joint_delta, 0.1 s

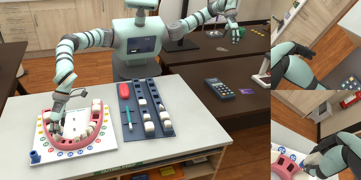R joints 111 69 -108 51 -107 64 -161, 704 -498 126, -6 -10 -99, 88 -47 0, 18, tips 13 23 104, 17 54 105, 3 54 105. L joints 100 124 -55 116 135 -92 51, 417 414 293, 0 0 -100, -100 0 0, 81, tips 13 10 103, 18 -89 104, 3 -90 105. Torso joints 148. Base. Camera 1347 -363 733, -79 21 -58, 26 97 0

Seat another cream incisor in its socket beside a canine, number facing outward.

R484509501527489473539485t501515495i500489497m501494498 B500500500
